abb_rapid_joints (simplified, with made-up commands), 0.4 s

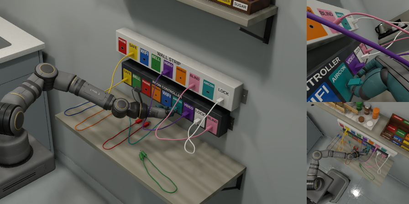R joints -33 83 -71 96 17 -23 143, 648 -240 138, 97 -4 -23, -4 -100 2, 4, tips 8 28 103, 13 52 106, 5 38 53. Torso joints 575. Base. Camera -462 -1205 1139, 60 58 -55, 71 -70 3
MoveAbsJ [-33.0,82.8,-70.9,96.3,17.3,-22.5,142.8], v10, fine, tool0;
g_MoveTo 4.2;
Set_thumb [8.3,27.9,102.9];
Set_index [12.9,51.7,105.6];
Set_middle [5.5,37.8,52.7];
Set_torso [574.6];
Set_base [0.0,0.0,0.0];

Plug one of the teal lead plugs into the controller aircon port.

MoveAbsJ [-33.1,83.0,-71.1,96.2,17.6,-22.5,142.7], v10, fine, tool0;
g_MoveTo 0.0;
Set_thumb [9.7,29.6,102.9];
Set_index [13.9,48.5,104.5];
Set_middle [5.4,38.1,53.4];
Set_base [0.1,0.0,0.0];
